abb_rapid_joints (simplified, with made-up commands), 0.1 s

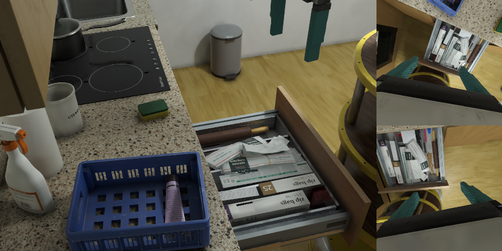R joints 25 5 -2 121 -10 50 -20, 419 -353 459, 0 0 -100, -1 -100 0, 110. L joints -24 23 1 96 -10 66 29, 549 -23 520, 0 0 -100, 0 -100 0, 110. Camera 966 551 865, -25 -74 -62, -93 36 -5
T_ROB_R: MoveAbsJ [24.7,4.9,-1.6,121.3,-10.4,50.3,-19.6], v10, fine, tool0;
T_ROB_R: g_MoveTo 110.0;
T_ROB_L: MoveAbsJ [-23.6,23.0,1.4,95.6,-9.8,65.7,29.3], v10, fine, tool0;
T_ROB_L: g_MoveTo 110.0;

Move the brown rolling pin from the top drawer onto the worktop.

T_ROB_R: MoveAbsJ [25.1,8.6,-2.3,124.2,-11.2,43.7,-18.2], v200, fine, tool0;
T_ROB_R: g_MoveTo 70.0;
T_ROB_L: MoveAbsJ [-20.6,19.6,0.6,99.9,-9.8,64.2,25.7], v200, fine, tool0;
